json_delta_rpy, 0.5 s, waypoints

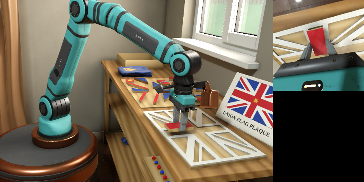R 221 -785 795, 0 0 -100, 34 94 0, 46. Camera -480 -1409 1202, 59 75 -30, 79 -61 5

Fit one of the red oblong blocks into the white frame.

{"arm": {"position": {"x": -1.0, "y": 0.6, "z": -15.8}, "rotation": {"roll": -0.2, "pitch": -0.1, "yaw": 0.9}, "grip": 0.33}}
